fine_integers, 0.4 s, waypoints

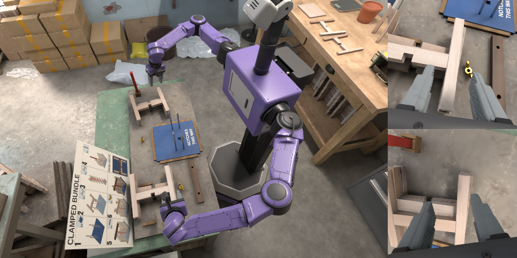R 442 -385 167, 15 -6 -99, -97 -21 -13, 51. L 570 268 141, -9 -74 -67, -99 12 1, 50. Base. Camera 567 557 1042, -19 -52 -83, -93 38 -2
44173,-38536,16657,-23986,19371,-2314,5054,56965,26790,14103,16063,-18086,7056,5032,0,0,0

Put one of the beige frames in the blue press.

44025,-38367,12514,-22331,22133,-9,5054,56973,26799,14099,16058,-18080,7053,5032,2,0,-3
